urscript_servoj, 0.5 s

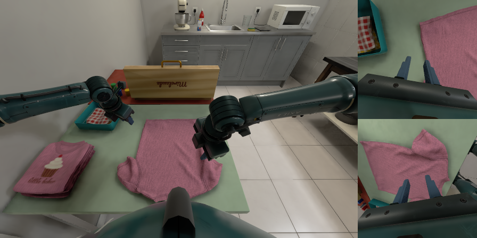R joints 99 35 -106 126 -105 71 -15, 379 -74 958, 23 12 -97, -91 -32 -26, 39. L joints 85 49 -94 100 71 -68 27, 544 222 939, 36 -6 -93, -44 -89 -11, 32. Torso joints 415. Base. Head 0 43. Camera 112 0 1349, 73 0 -68, 0 -100 0
servoj([1.7313, 0.6089, -1.8519, 2.2069, -1.8272, 1.2346, -0.2622]) # right
rq_move(164) # right
servoj([1.4866, 0.8607, -1.6401, 1.7388, 1.2308, -1.1816, 0.4764]) # left
rq_move(180) # left
set_torso([0.415])
set_base([0.000, 0.000, 0.0000])
set_head([-0.0012, 0.7517])

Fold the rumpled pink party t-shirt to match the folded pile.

servoj([1.7173, 0.4351, -1.8463, 2.1601, -1.8752, 1.2075, -0.4689]) # right
servoj([1.4331, 0.7661, -1.6287, 1.6247, 1.1182, -1.1353, 0.6824]) # left
rq_move(187) # left
